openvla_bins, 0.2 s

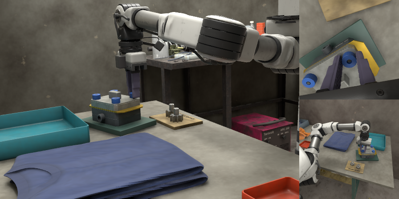R -47 -21 1142, 5 97 23, 41 19 -89, 25. Base. Camera 328, -6 -97 -22

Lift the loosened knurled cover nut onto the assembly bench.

128 128 128 128 128 128 1 128 128 128
